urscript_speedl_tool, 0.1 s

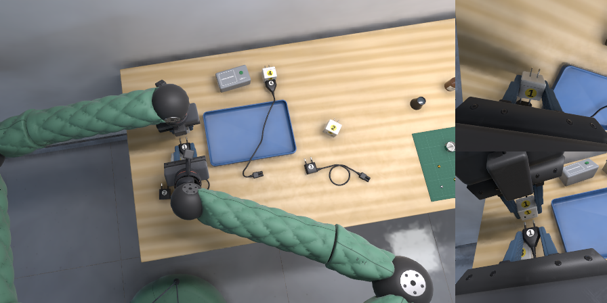R -121 979 218, -14 64 75, 98 -1 19, 33. L -132 983 282, 0 100 0, 97 0 23, 39. Camera 1042, 0 98 21, 100 0 0

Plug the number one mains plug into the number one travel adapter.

speedl(in_tool([0.006, -0.001, 0.002, 0.00, 0.00, 0.00]), a=5) # right
rq_move(208) # right
speedl(in_tool([0.004, 0.000, -0.002, 0.00, -0.01, 0.10]), a=5) # left
rq_move(196) # left
